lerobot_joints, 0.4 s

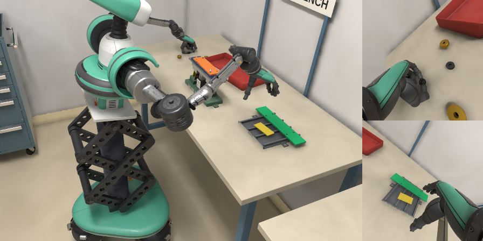R joints 86 87 -57 110 82 -75 23, 494 -402 1069, 1 0 -100, 100 0 1, 96, tips 15 -12 123, 21 106 124, 4 106 125, -13 107 122, -28 104 102. L joints 95 68 -104 71 93 -36 4, 607 482 845, 1 -1 -100, -100 0 -1, 8, tips 18 -30 106, 18 -62 107, 7 -45 65, -10 -41 58, -22 -41 52. Torso joints 228. Base. Camera -258 -1314 1750, 34 74 -58, 92 -40 2
{"right_j1.pos": 86.0, "right_j2.pos": 87.1, "right_j3.pos": -57.4, "right_j4.pos": 109.5, "right_j5.pos": 82.1, "right_j6.pos": -74.6, "right_j7.pos": 22.7, "right_grip.pos": 100, "right_thumb_x.pos": 14.9, "right_thumb_y.pos": -12.0, "right_thumb_z.pos": 123.1, "right_index_x.pos": 21.1, "right_index_y.pos": 105.7, "right_index_z.pos": 124.2, "right_middle_x.pos": 4.0, "right_middle_y.pos": 106.3, "right_middle_z.pos": 125.3, "right_ring_x.pos": -12.5, "right_ring_y.pos": 106.7, "right_ring_z.pos": 121.6, "right_little_x.pos": -28.1, "right_little_y.pos": 104.4, "right_little_z.pos": 102.2, "left_j1.pos": 95.2, "left_j2.pos": 68.2, "left_j3.pos": -104.3, "left_j4.pos": 71.2, "left_j5.pos": 92.5, "left_j6.pos": -36.1, "left_j7.pos": 4.0, "left_grip.pos": 9, "left_thumb_x.pos": 18.0, "left_thumb_y.pos": -30.4, "left_thumb_z.pos": 106.0, "left_index_x.pos": 18.2, "left_index_y.pos": -62.5, "left_index_z.pos": 107.1, "left_middle_x.pos": 6.6, "left_middle_y.pos": -44.9, "left_middle_z.pos": 64.7, "left_ring_x.pos": -9.8, "left_ring_y.pos": -41.4, "left_ring_z.pos": 57.9, "left_little_x.pos": -21.7, "left_little_y.pos": -41.4, "left_little_z.pos": 51.9, "t1.pos": 227.8, "forward.pos": 0.0, "left.pos": 0.0, "turn_left.pos": 0.0}

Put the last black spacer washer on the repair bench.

{"right_j1.pos": 86.0, "right_j2.pos": 87.1, "right_j3.pos": -57.4, "right_j4.pos": 109.5, "right_j5.pos": 82.1, "right_j6.pos": -74.6, "right_j7.pos": 22.7, "right_grip.pos": 100, "right_thumb_x.pos": 14.9, "right_thumb_y.pos": -12.0, "right_thumb_z.pos": 123.1, "right_index_x.pos": 21.1, "right_index_y.pos": 105.6, "right_index_z.pos": 124.3, "right_middle_x.pos": 3.9, "right_middle_y.pos": 106.3, "right_middle_z.pos": 125.3, "right_ring_x.pos": -12.6, "right_ring_y.pos": 106.7, "right_ring_z.pos": 121.6, "right_little_x.pos": -28.2, "right_little_y.pos": 104.3, "right_little_z.pos": 102.2, "left_j1.pos": 98.7, "left_j2.pos": 70.2, "left_j3.pos": -102.5, "left_j4.pos": 74.5, "left_j5.pos": 90.2, "left_j6.pos": -41.2, "left_j7.pos": 5.9, "left_grip.pos": 18, "left_thumb_x.pos": 17.0, "left_thumb_y.pos": -24.2, "left_thumb_z.pos": 106.0, "left_index_x.pos": 17.1, "left_index_y.pos": -68.9, "left_index_z.pos": 107.2, "left_middle_x.pos": 6.6, "left_middle_y.pos": -43.9, "left_middle_z.pos": 69.7, "left_ring_x.pos": -9.8, "left_ring_y.pos": -40.4, "left_ring_z.pos": 60.4, "left_little_x.pos": -21.7, "left_little_y.pos": -40.9, "left_little_z.pos": 54.4, "t1.pos": 227.9, "forward.pos": 0.0, "left.pos": 0.0, "turn_left.pos": 0.0}
